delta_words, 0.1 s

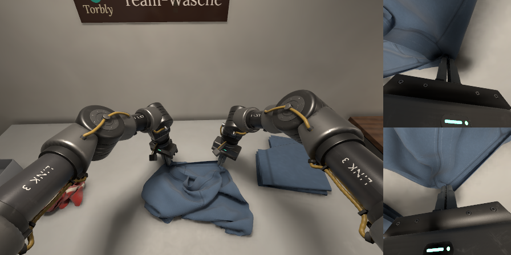R 132 674 511, -14 99 -1, -86 -11 50, 2. L -110 676 517, 9 100 1, -87 7 49, 5. Base. Head 0 42. Camera 705, 0 67 74, 100 0 0

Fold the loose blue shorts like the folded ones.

R right 1 down 1 near 1 tipaway 0 close 2 L left 1 down 2 near 1 tipaway 0 open 15 B500500500
